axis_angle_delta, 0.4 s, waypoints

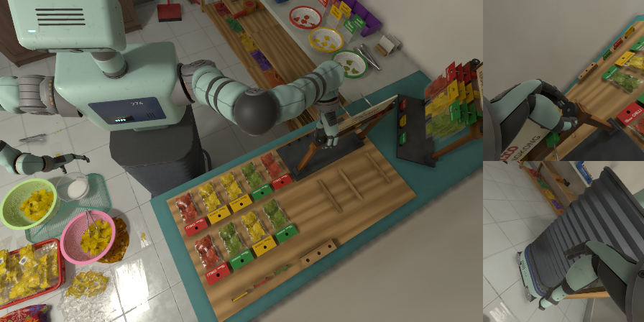R 63 -379 742, 1 0 -100, -50 87 -1, 81, tips 13 -10 103, 18 89 104, 3 90 105. L 255 581 1082, 0 -1 -100, -94 -33 0, 30, tips 13 -19 104, 17 -63 105, 3 -60 104. Base. Camera 580 240 1749, -39 10 -91, 16 99 4

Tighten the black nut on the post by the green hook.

right position: 0.0 -0.1 0.0; rotation: 0.96 0.27 -0.03 0.1
left position: -0.1 -0.2 0.1; rotation: 0.01 0.01 1.00 32.1; gripper: 2.3; thumb: 0.0 -0.2 0.0; index: 0.1 0.6 0.0; middle: 0.0 0.3 0.1
base: 0.0 0.0 0.0
